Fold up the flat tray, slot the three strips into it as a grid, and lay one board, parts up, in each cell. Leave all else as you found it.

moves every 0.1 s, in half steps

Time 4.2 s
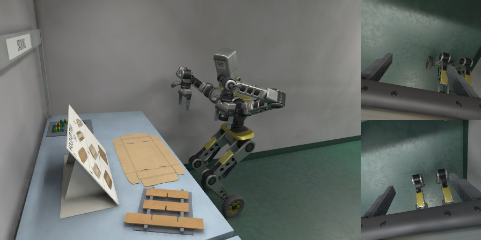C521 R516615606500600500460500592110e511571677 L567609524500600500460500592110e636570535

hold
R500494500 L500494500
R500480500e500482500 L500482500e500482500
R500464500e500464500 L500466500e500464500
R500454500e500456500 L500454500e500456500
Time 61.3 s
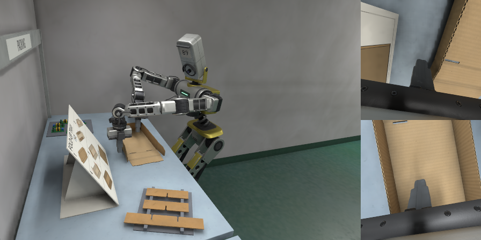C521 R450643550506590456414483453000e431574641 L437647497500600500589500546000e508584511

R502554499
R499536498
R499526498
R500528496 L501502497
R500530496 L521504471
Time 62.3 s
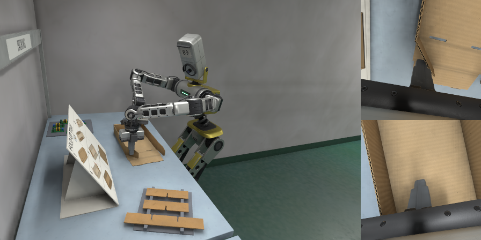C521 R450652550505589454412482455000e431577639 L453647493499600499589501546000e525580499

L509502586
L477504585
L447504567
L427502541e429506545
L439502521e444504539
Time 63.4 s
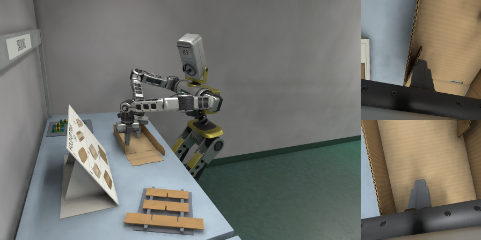C521 R450652550505589454412482455000e431577639 L443647515500600500589500546000e513579507

L496504493
L496506493
hold
hold
L492502498
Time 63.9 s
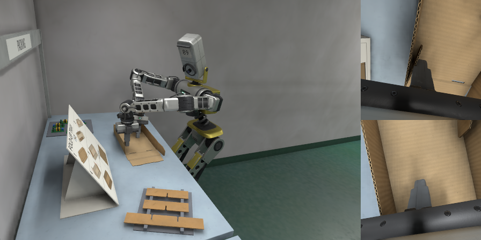C521 R450652550505589454412482455000e431577639 L442647515500600500589500546000e513580507

L492496498
L514466497
L541438496
L563454503
L576486512e566474467
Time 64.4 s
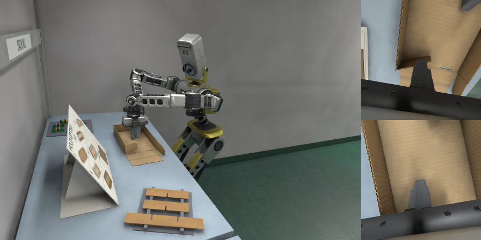C521 R450652550505589454412482455000e431577639 L450638515499600499589501546000e521575503

L589500514e577478466
L597500516
L602502518
L601504519
L597512516
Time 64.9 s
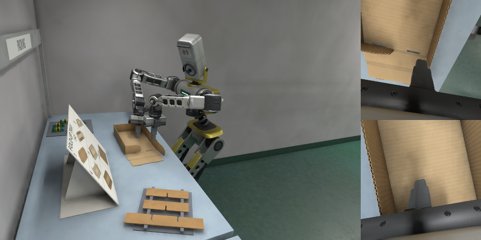C521 R450652550505589454412482455000e431577639 L479637521499600499589502545000e543572494

L590524516e572508487
L558546510e541512492
L523560497e512524493
L513544457e528524492
L512516424
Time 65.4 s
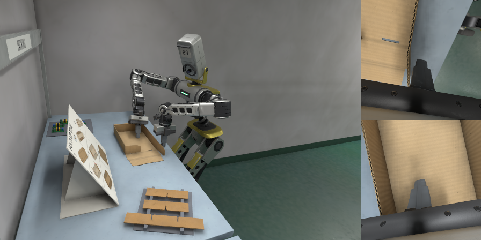C521 R450652550505589454412482455000e431577639 L491647517499600500589501546000e556577492

L475502427
L433502450
L410502484
L412502517
L430502551500498500500e421484522
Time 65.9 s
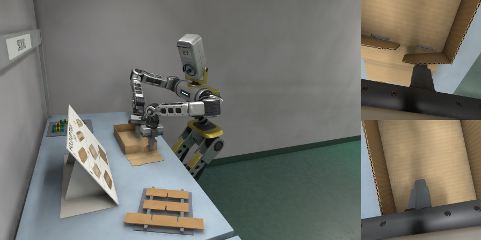C521 R450652550505589454412482455000e431577639 L473647513500600500589500546000e543577493

L455504574
L488504581
L513504577
L517502550
L508496516
